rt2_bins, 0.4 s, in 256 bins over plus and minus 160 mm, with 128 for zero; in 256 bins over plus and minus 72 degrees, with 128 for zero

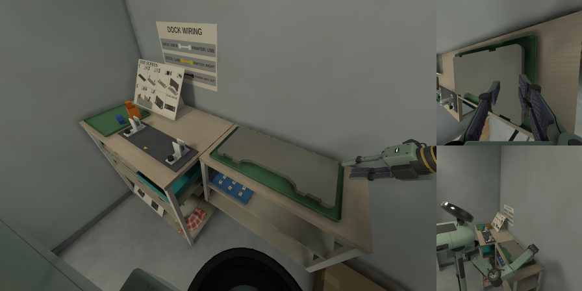R 695 -262 961, 30 51 -81, -17 -80 -57, 36. Base. Head 23 42. Camera 232 33 1348, 68 29 -68, 39 -92 0

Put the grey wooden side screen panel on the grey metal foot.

0 153 112 114 152 134 140 178 128 128 128 128 128
